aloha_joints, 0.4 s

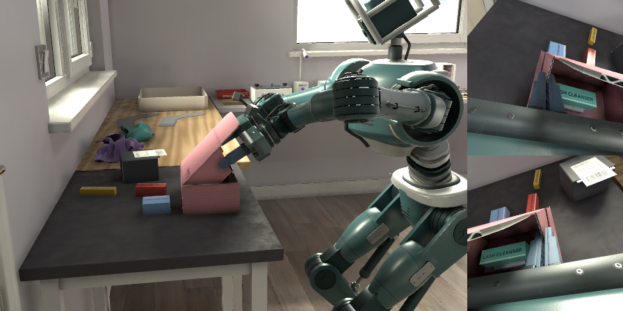R joints 71 31 -76 121 19 -93 81, 527 -80 128, 85 -1 -52, -3 -100 -3, 2. L joints 106 38 -112 124 33 -76 104, 527 121 131, 85 0 -53, 3 -100 4, 2. Torso joints 252. Base. Camera 666 1312 480, -13 -96 -26, -99 14 -1
[1.842, 0.655, -1.963, 2.169, 0.570, -1.328, 1.824, 0.02, 1.231, 0.538, -1.322, 2.106, 0.329, -1.631, 1.406, 0.02, 0.252, 0.000, 0.000, 0.000]

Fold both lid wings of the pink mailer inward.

[1.716, 0.612, -2.099, 2.230, 0.140, -1.497, 2.035, 0.11, 1.098, 0.572, -1.455, 2.169, -0.086, -1.580, 1.530, 0.11, 0.255, 0.000, 0.000, 0.000]
